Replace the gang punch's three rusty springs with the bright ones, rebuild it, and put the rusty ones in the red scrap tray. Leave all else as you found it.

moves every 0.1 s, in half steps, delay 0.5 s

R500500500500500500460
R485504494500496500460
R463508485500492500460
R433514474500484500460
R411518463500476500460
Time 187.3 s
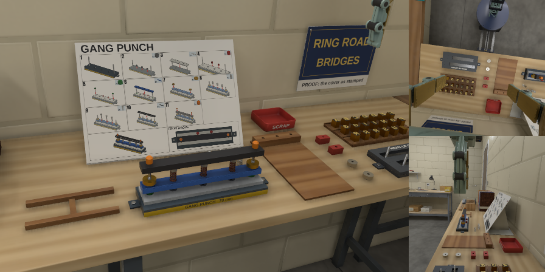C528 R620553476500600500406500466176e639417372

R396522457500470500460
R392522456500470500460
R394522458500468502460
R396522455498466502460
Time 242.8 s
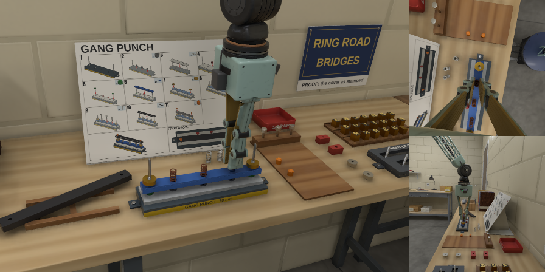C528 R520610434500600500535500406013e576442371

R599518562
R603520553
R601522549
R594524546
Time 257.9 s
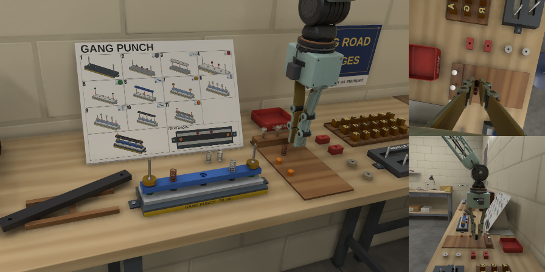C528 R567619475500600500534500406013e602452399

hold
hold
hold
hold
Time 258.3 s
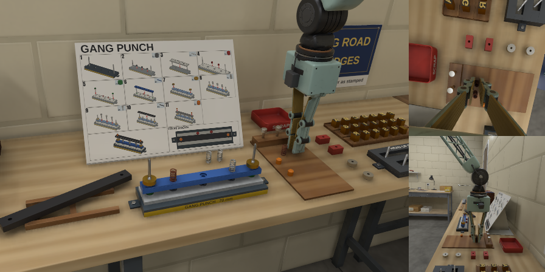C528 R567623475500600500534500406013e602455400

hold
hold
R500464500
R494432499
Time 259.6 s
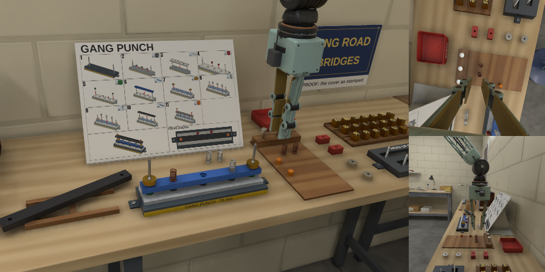C528 R551610472501600500534500406032e596449393

R435520488
R458524492
R479520497
R494512499
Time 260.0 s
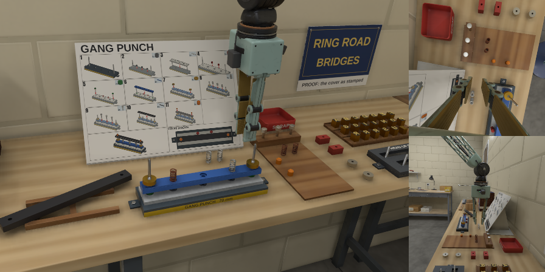C528 R528611467502600500534499406031e583455390

hold
hold
hold
R500522500
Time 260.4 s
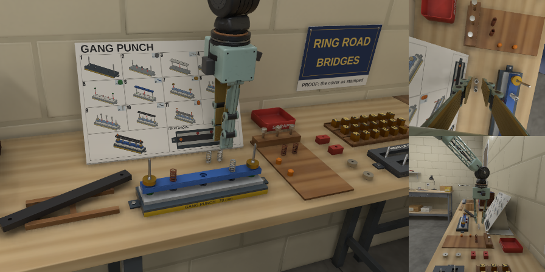C528 R516615464502600500534499406031e574461388

R500542500
R500548500
R500534500
R500516500
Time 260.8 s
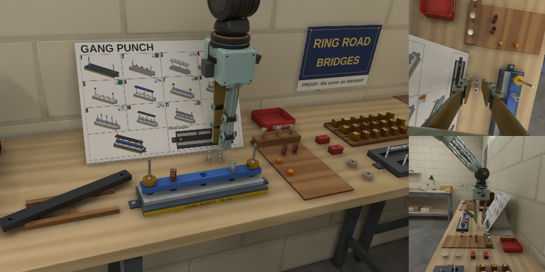C528 R515616464501600500534500406031e573462389

R500508500
hold
R500500500500500502468
hold
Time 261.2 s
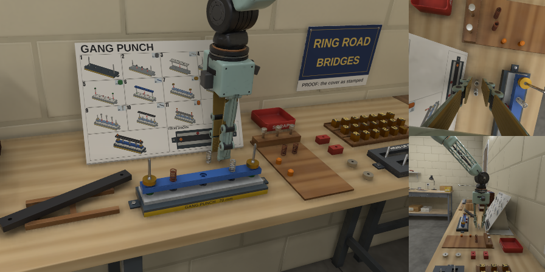C528 R515623464501600500534499406031e572466391

hold
hold
hold
hold
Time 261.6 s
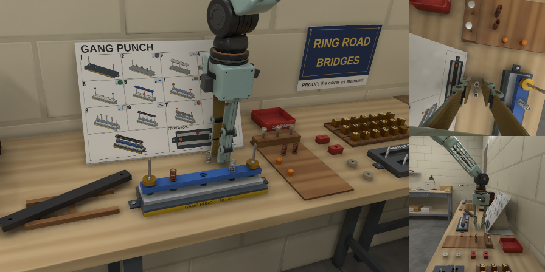C528 R515625464500600500534500406032e572467391

hold
hold
R500484500
R500468498
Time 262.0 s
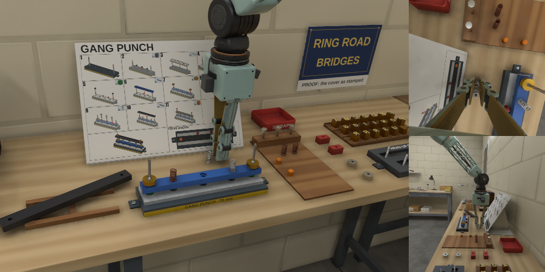C528 R515625464500600500534500406014e572467391

R496452484498500502500
R489446467497500507500
R483444440495500509500
R475448417494500513500
R469460404492500515500
R469468402492498515500
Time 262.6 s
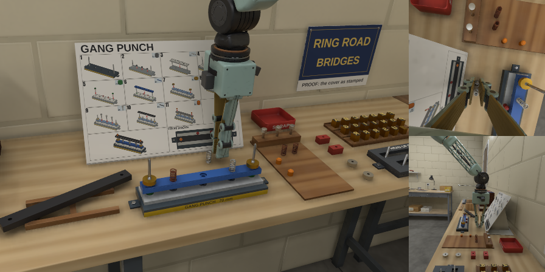C528 R515622464499600500534500406013e573465390

R471480407492498513500
R475492419491500509500
R483508442493500507500
R488520463
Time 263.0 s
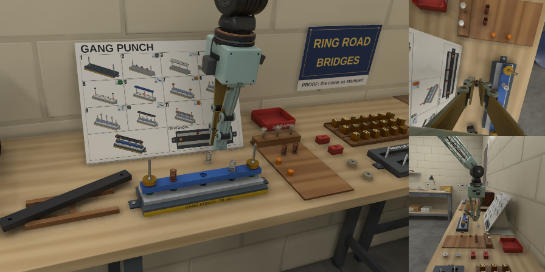C528 R512611453493600499534501406013e576452382

R494528485
R499524496
R500514500498500500500
hold
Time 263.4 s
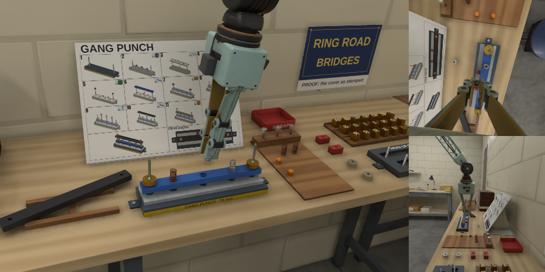C528 R506606433484599496534502406013e577442372

hold
hold
R502506500
R502512502
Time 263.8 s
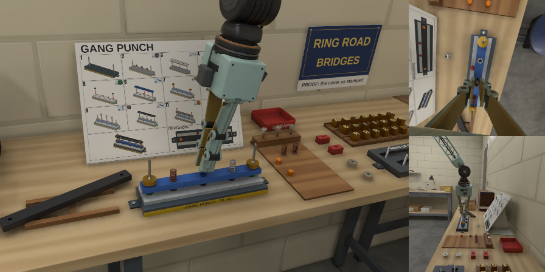C528 R505611428482598494535500406013e575443372

R502512502502500498500
R502506500503500493500
R497504496507500481500
R491504497510500470500
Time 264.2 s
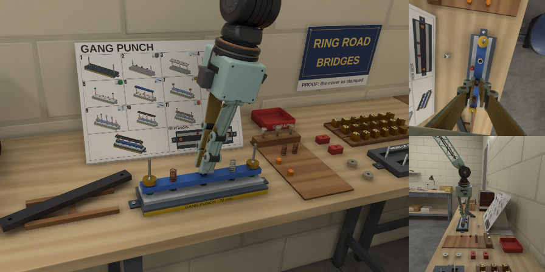C528 R505611428482598494535500406013e575444372

R492504499508500476500
R498502500506500489500
hold
hold
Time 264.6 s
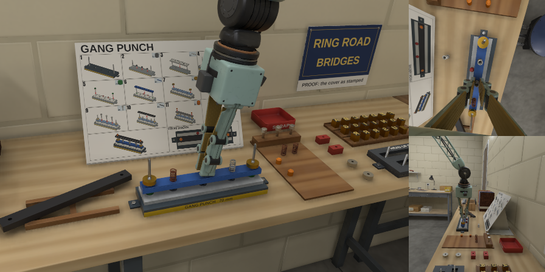C528 R505613428485599495535500406013e574445372

R500500500500500500519
hold
hold
hold
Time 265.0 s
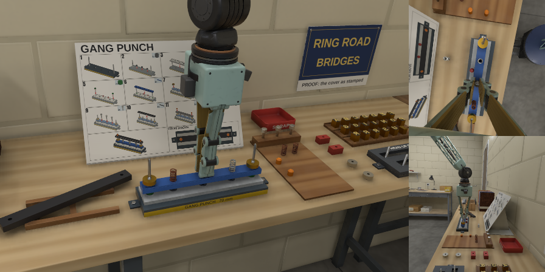C528 R504614428498600499535500406012e567448369

hold
hold
R500494500
R500464500
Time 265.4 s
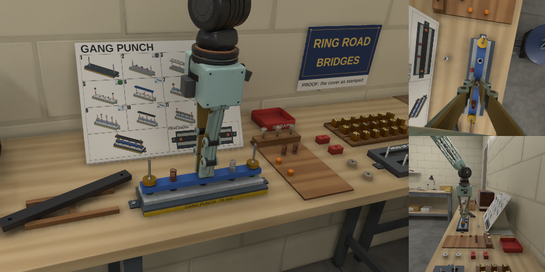C528 R504614428498600499535500406018e567447369

R494434499
R466432487
R434460476500500498500
R423490474501500496500
R434506476501500496500
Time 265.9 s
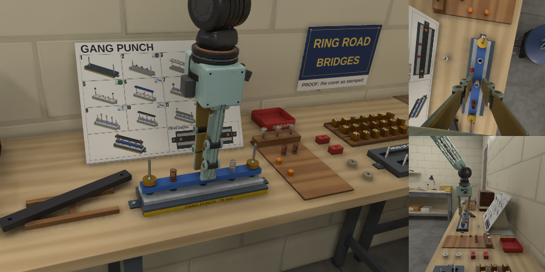C528 R504613428498600499535500406032e567447369

R457516484
R478520491
R494512499
hold
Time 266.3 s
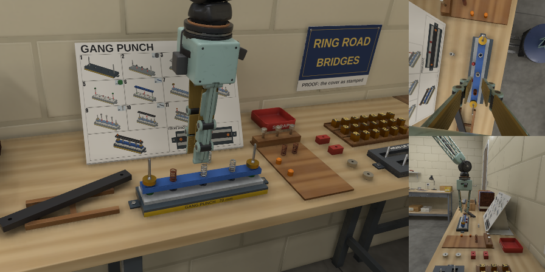C528 R497601426498600500535500406032e567443364

R500502500
hold
hold
hold
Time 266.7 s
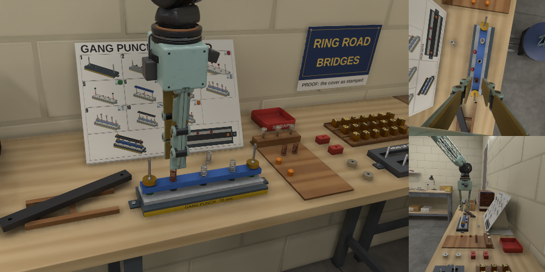C528 R488604422501600500535500406032e559448361

R498522500
R498542500
R500548500
R500534500
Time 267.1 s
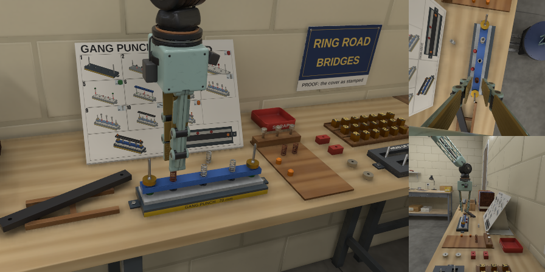C528 R487604422500600500535500406032e560448362

R500516500
hold
hold
R500500500500500500468
